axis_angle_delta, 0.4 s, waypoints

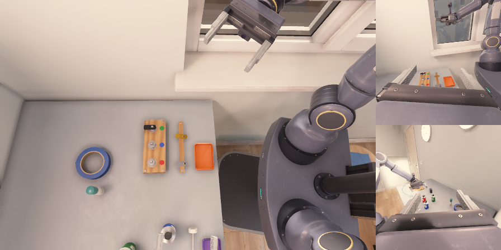R 416 -173 428, 44 89 -10, 90 -44 9, 92. L 428 206 260, 9 -99 -7, -98 -8 -18, 110. Camera 473 124 762, 0 -34 -94, -98 -17 6

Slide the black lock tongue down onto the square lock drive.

right position: 7.2 5.9 -10.8; rotation: -0.44 0.66 -0.61 24.5; gripper: 3.2
left position: 0.0 0.0 0.0
